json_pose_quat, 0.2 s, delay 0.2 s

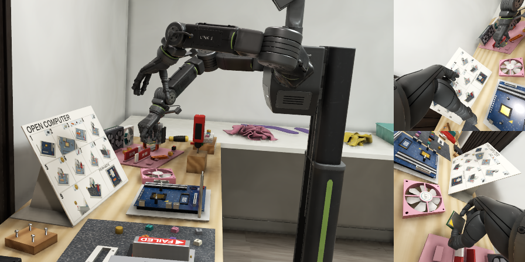R 554 -69 112, 0 -1 -100, 56 83 -1, 21, tips 14 16 91, 14 60 92, 5 38 53, -8 36 47, -18 35 43. L 494 295 351, 0 0 -100, -87 50 0, 81, tips 13 10 103, 18 -89 104, 3 -90 105, -11 -90 102, -24 -88 86. Base. Camera 314 1595 513, 3 -98 -20, -100 -5 6
{"right": {"position": [0.554, -0.069, 0.112], "rotation": [0.003, 0.294, 0.956, -0.004], "gripper": 0.021, "thumb": [0.014, 0.016, 0.091], "index": [0.014, 0.060, 0.092], "middle": [0.005, 0.038, 0.053], "ring": [-0.008, 0.036, 0.047], "little": [-0.018, 0.035, 0.043]}, "left": {"position": [0.494, 0.295, 0.351], "rotation": [0.000, -0.500, 0.866, -0.002], "gripper": 0.081, "thumb": [0.013, 0.010, 0.103], "index": [0.018, -0.089, 0.104], "middle": [0.003, -0.090, 0.105], "ring": [-0.011, -0.090, 0.102], "little": [-0.024, -0.088, 0.086]}, "base": [0.000, 0.000, 0.000]}

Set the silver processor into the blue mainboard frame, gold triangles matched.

{"right": {"position": [0.550, -0.012, 0.132], "rotation": [0.000, 0.448, 0.894, -0.001], "gripper": 0.005, "thumb": [0.015, 0.029, 0.087], "index": [0.016, 0.046, 0.087], "ring": [-0.008, 0.035, 0.048]}, "left": {"rotation": [0.001, -0.500, 0.866, -0.002]}}
